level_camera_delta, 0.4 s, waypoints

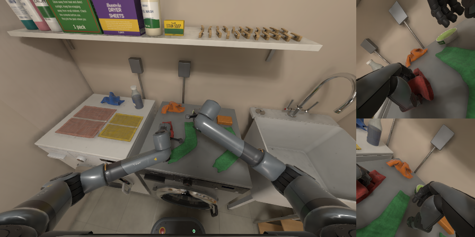R 109 519 468, -1 100 0, -2 0 100, 37, tips 16 20 123, 26 74 125, 6 74 125, -15 74 121. L -67 605 450, -2 97 24, 6 24 -97, 27, tips 18 -30 121, 26 -72 124, 6 -76 124, -15 -75 121. Base. Head 0 46. Camera 1477, 0 72 70, 100 0 0

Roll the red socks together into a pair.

R501500500501499500500t500500500i500499500m500499500r500500500 L500502506504500500476t500494500i500507499m500508499r500508500
